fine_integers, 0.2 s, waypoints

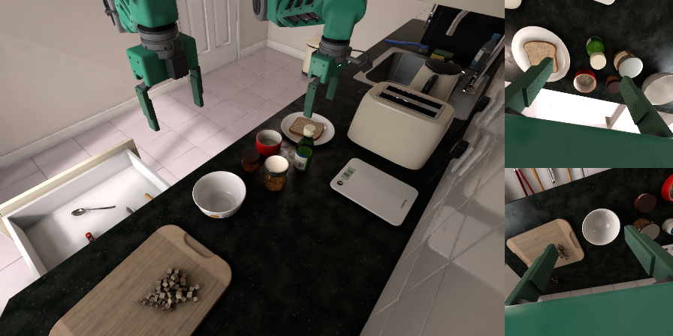R 318 -351 458, 0 0 -100, 0 100 0, 104. L 475 -14 389, 0 0 -100, 0 -100 0, 104. Base. Camera 735 -595 784, -44 52 -73, 75 66 2
31825,-35103,45808,3,31387,28,10400,47525,-1422,38947,-31384,-3,10,10400,0,0,0

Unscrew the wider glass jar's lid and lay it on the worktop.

31902,-35410,45958,1,31379,-25,10400,47597,-1764,39006,-31415,2,0,10400,1223,-3604,-20
